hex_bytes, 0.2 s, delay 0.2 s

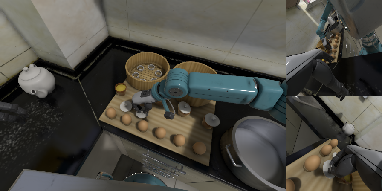R -6 480 265, 0 100 0, -96 0 29, 7, tips 15 35 125, 21 57 125, 3 57 125. L -391 323 138, 0 100 1, -97 0 -26, 96, tips 15 12 123, 21 -106 124, 4 -106 125. Base. Head 6 54. Camera 534, 0 81 58, 100 0 0

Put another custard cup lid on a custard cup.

714844747800800800FFF800800800800800800800800800800800800800800800000800800800800800800800800800800800800800800
